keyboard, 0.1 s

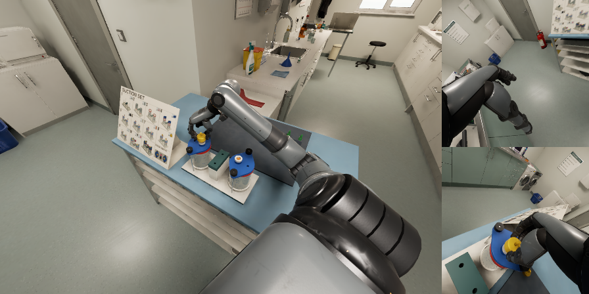R -83 435 499, -1 100 0, -99 -1 13, 28, tips 16 22 123, 25 68 125, 6 66 125, -14 43 56. L -577 226 -126, 0 100 0, 62 0 -79, 96, tips 17 13 122, 29 -106 123, 6 -107 125, -18 -107 121. Base. Head -38 45. Camera 629, 0 71 71, 100 0 0

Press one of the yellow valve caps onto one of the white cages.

R> f3 x15
